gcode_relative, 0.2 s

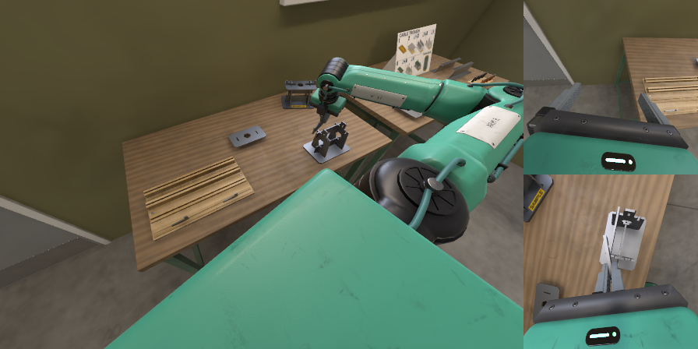R 400 -635 186, 8 -34 -94, -98 -18 -2, 4. L 555 355 299, 72 -28 -63, -40 -92 -5, 110. Base. Head -41 54. Camera 109 -49 628, 45 -38 -81, -65 -76 0

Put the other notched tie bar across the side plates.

T1 G91 G1 X-28.1 Y-37.7 Z4.2 A0.3 B-0.2 C-10.0 S0.4
